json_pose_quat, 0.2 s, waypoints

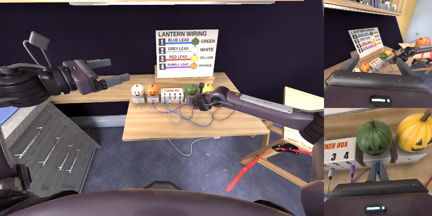R 639 -176 50, 72 2 -70, 3 -100 0, 11. L 453 169 378, 71 -67 -19, -69 -72 -3, 110. Base. Camera 134 4 566, 65 3 -76, 4 -100 0
{"right": {"position": [0.639, -0.176, 0.050], "rotation": [0.006, -0.921, -0.012, -0.388], "gripper": 0.011}, "left": {"position": [0.453, 0.169, 0.378], "rotation": [0.226, 0.713, -0.296, 0.595], "gripper": 0.110}, "base": [0.000, 0.000, 0.000]}

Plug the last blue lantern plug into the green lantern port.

{"right": {"position": [0.637, -0.176, 0.050], "rotation": [0.005, -0.922, -0.012, -0.388], "gripper": 0.026}, "left": {"position": [0.452, 0.169, 0.378], "rotation": [0.225, 0.713, -0.296, 0.595]}}
